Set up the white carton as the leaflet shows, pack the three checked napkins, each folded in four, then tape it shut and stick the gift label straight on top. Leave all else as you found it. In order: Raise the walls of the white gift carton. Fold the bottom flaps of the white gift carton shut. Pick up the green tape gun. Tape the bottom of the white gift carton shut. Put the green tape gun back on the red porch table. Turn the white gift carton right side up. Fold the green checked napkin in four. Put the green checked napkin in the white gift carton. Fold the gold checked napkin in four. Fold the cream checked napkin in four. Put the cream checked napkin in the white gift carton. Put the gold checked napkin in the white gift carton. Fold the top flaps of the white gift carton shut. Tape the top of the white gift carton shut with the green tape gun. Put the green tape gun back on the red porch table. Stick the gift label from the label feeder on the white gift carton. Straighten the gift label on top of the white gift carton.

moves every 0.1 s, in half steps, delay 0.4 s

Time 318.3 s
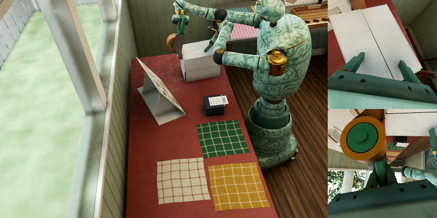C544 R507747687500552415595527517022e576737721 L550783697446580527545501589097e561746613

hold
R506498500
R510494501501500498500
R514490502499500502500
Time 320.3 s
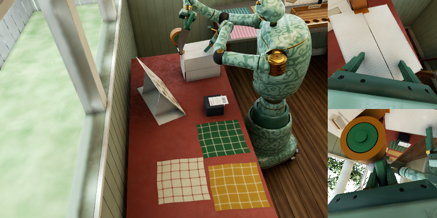C544 R517740688489548413588546514022e584752736 L550783697446580527545501589097e561746613

R518500503499498502500
R518502503501498504500
R518502503501500504500
R518502503499500504500
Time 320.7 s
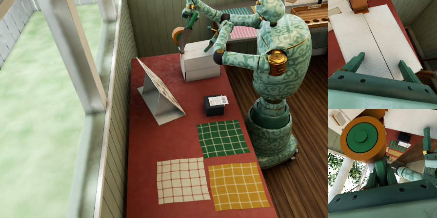C544 R521740689486547413585550514022e586755739 L550783697446580527545501589097e561746613

R518500503499500504500
R516502502499500504500
R510500503
R504500501
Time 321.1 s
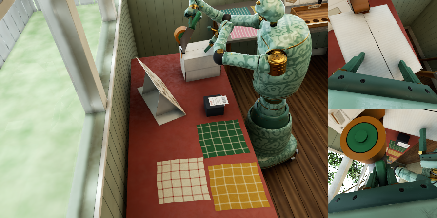C544 R525740690485546413584553514022e589758741 L550783697446580527545501589097e561746613

hold
hold
R508500500
R518502503
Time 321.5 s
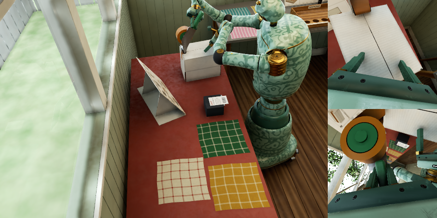C544 R528741690484546412582555514022e592761743 L550783697446580527545501589097e561747613

R521502506499500498500
R521500506e510510507
R520500504
R520502502
R520502504
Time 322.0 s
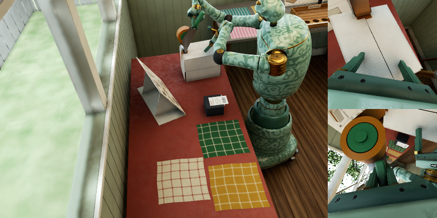C544 R529741690484545412582556514022e593762745 L550783697446580527545501589097e561746613

R520502504
R520500504
R518500503
R518502503
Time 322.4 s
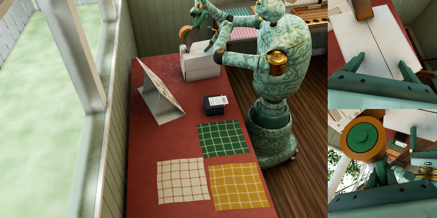C544 R534741691484545412582556513022e596764747 L550783697446580527545501589097e561747613

R518502503
R512502503
hold
hold
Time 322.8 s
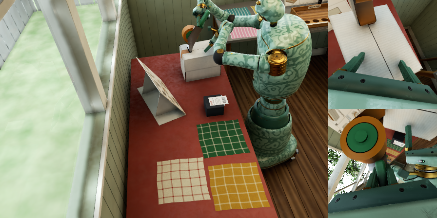C544 R538741692484545412582556513022e599765749 L550783697446580527545501589097e561747613

R508500500
R516500502
R518500503501498496500
R518500503
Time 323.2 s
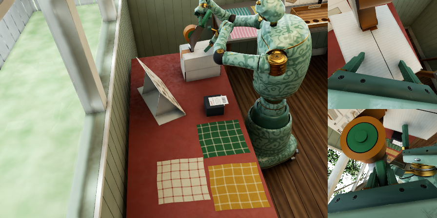C544 R541741692484545412582556513022e601765751 L550783697446580527545501589097e561747613

R518500501499500496500
R518500503499500496500
R512500503
Re499502498
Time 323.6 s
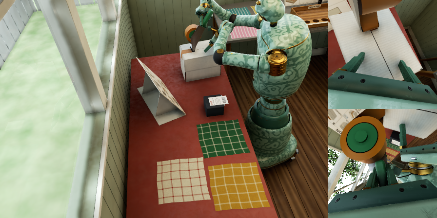C544 R543741693484545412582555514022e603765752 L550783697446580527545501589097e561747613

hold
hold
L503504497506506493497
L504500495513512489495
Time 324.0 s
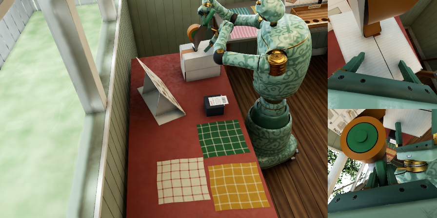C544 R547740693485545412583555514022e605766754 L550783697446580527545501589097e561747613

L504498493518512488500
R501502498 L506496493518514488500
L506500493510518493500
L505504491505522497495
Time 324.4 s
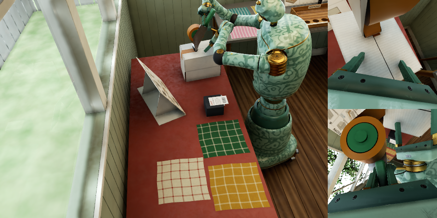C544 R547740693485545412583555514022e605766753 L550782697447580529547499588095e560747611

L503504490502526499500
L505504491502526499500
L503504490502526499500
L501504490502526499496
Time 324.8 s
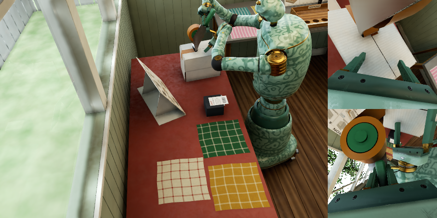C544 R547740693485545412583555514022e605766753 L551781695456579543557487581091e557751603

L501506490502526501500
L503504490502526501500
L501504490502524501500
L501504488500524500495
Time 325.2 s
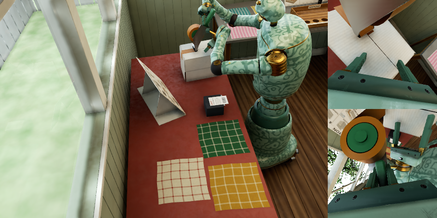C544 R547740693485545412583555514022e605766753 L552781694466578552572486568086e555755597

L501504488500526500500
L505504489502526499500
L505504489502526499500
L505504489500526500495
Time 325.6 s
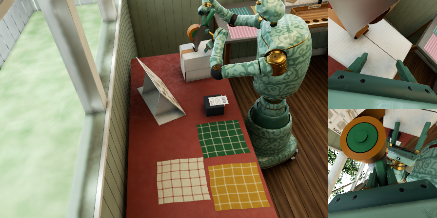C544 R547740693485545412583555514022e605766753 L553781692476577559584486553081e554758591

L506504487500526500500
L507504490502524501500
L507506491500516506500
L505508495496508513500
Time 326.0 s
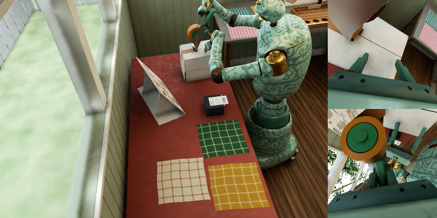C544 R547740693485545412583555514022e605766753 L554781689488577563593486535076e554761586

L505510497496504515500
L502510499496504515500
L502508499
hold
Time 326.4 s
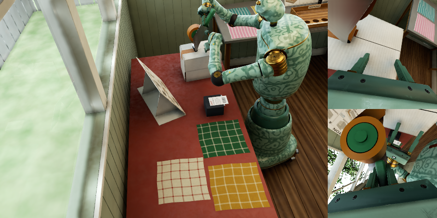C544 R547740693485545412583555514022e605766753 L555782687496576565598489519072e554762583

hold
R498502499 L501504498
R496502499 L497504497 B498499500
R493502496 L493504494 B497497500
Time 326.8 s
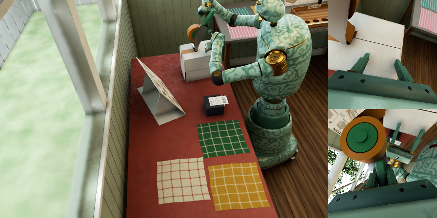C544 R547740693485545412583555514022e605766753 L556783687489577563599500516072e554762583

R490502493 L490504491 B496495500
R484502491 L486504490 B494494500
R482502489 L482506489 B492493500
R481502486 L479506486 B491492500
R477500485 L478504483 B490491500
